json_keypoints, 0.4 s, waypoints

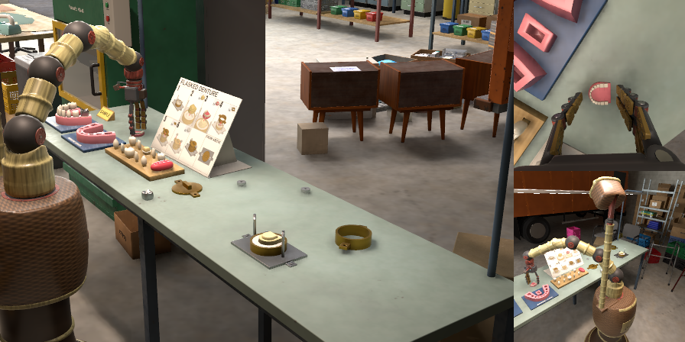R 573 515 894, 0 -1 -100, 68 73 -1, 72. Base. Camera -352 -2311 1786, 44 83 -35, 88 -47 0
{"arm": {"points": [573.2, 515.6, 1014.4, 541.1, 481.2, 894.8, 604.3, 548.4, 894.1]}, "base": [0.0, 0.0, 0.000]}

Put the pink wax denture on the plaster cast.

{"arm": {"points": [573.3, 515.6, 1003.7, 550.2, 491.0, 883.8, 595.6, 539.3, 883.5]}, "base": [0.0, 0.7, 0.000]}
